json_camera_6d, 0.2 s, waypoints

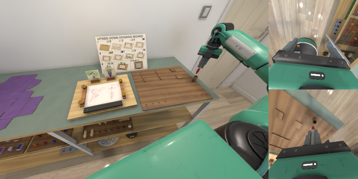R 467 -166 626, -2 72 70, 82 41 -40, 11. L -612 437 189, 1 69 72, -21 -70 68, 110. Base. Head -23 46. Camera 485, 0 -70 -72
{"right": {"position": [0.467, -0.166, 0.626], "rotation": [0.571, -0.562, 0.599, 0.821, 0.411, -0.397], "gripper": 0.011}, "left": {"position": [-0.612, 0.437, 0.189], "rotation": [-0.977, 0.161, -0.139, -0.212, -0.702, 0.680], "gripper": 0.110}, "base": [0.000, 0.000, 0.000], "head": [-0.404, 0.797]}

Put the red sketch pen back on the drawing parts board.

{"right": {"position": [0.481, -0.162, 0.632], "rotation": [0.577, -0.564, 0.591, 0.816, 0.410, -0.406], "gripper": 0.000}, "left": {"position": [-0.612, 0.437, 0.189], "rotation": [-0.977, 0.160, -0.139, -0.212, -0.701, 0.681], "gripper": 0.110}, "base": [0.000, 0.000, 0.000], "head": [-0.403, 0.797]}
